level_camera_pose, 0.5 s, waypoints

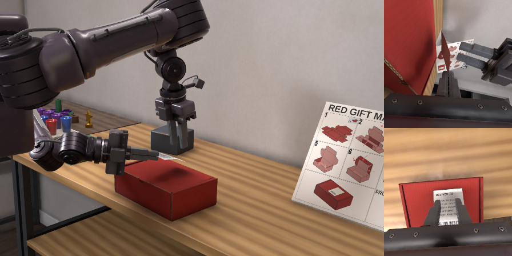R -25 379 1238, 12 98 12, 69 0 -72, 29. L -89 402 1186, 98 12 15, 10 -99 10, 0. Base. Camera 543, 1 26 96, 100 -3 0
R494595559512598512569500428029 L478600546598512515510401510000 B500500500

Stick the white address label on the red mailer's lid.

R494599559 L478605547598512515510401510000
